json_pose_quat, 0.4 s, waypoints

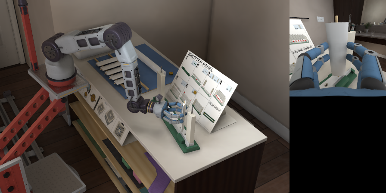R 539 -668 172, 51 -86 -1, -86 -51 0, 45, tips 19 -30 146, 18 30 146, -18 30 146, -18 -30 146. Base. Camera -586 -1760 1404, 51 63 -58, 78 -63 0
{"arm": {"position": [0.539, -0.668, 0.172], "rotation": [0.352, 0.617, -0.351, 0.610], "gripper": 0.045, "thumb": [0.019, -0.030, 0.146], "index": [0.018, 0.030, 0.146], "middle": [-0.018, 0.030, 0.146], "ring": [-0.018, -0.030, 0.146]}, "base": [0.000, 0.000, 0.000]}

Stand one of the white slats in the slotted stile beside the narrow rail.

{"arm": {"position": [0.548, -0.681, 0.161], "rotation": [0.347, 0.617, -0.346, 0.616], "gripper": 0.030, "thumb": [0.019, -0.024, 0.145], "index": [0.018, 0.021, 0.144], "middle": [-0.018, 0.020, 0.144], "ring": [-0.018, -0.020, 0.144]}}
